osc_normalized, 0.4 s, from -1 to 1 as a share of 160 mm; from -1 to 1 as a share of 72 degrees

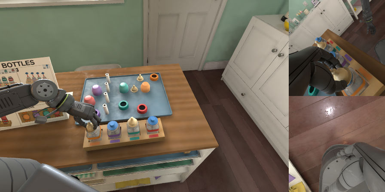R 181 -242 402, 47 68 -56, -40 -40 -83, 81, tips 13 -10 103, 18 89 104, 3 90 105, -11 90 102, -24 88 86. L 306 330 880, -2 -3 -100, -35 94 -2, 24, tips 13 -21 104, 20 -57 105, 5 -57 105, -8 -35 48, -18 -34 43. Base. Head 22 48. Camera 124 31 1366, 62 25 -74, 38 -93 0

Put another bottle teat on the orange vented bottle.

[0.000, 0.000, 0.000, 0.000, 0.000, 0.000, -1.00, 0.000, 0.000, 0.000, 0.000, 0.000, 0.000, 0.000, 0.000, 0.000, 0.000, 0.000, 0.000, 0.000, 0.000, 0.000, 0.000, 0.000, 0.000, 0.000, 0.000, 0.000, 0.46, -0.006, 0.073, 0.018, 0.006, -0.034, 0.009, 0.001, -0.036, 0.012, 0.000, 0.000, 0.000, 0.000, 0.000, 0.000, 0.000, 0.000, 0.000, 0.000, 0.000]
